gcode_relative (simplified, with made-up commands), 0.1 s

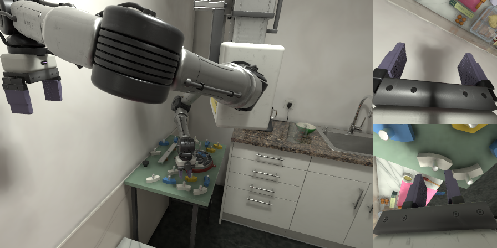R 184 -132 915, 0 0 -100, -94 -34 0, 35. L 525 358 1427, 0 0 -100, 0 100 0, 94. Base. Camera 183 814 1572, 1 -93 -36, -100 -3 6

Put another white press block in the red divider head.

T1 G91 G1 X0.0 Y0.1 Z-9.1
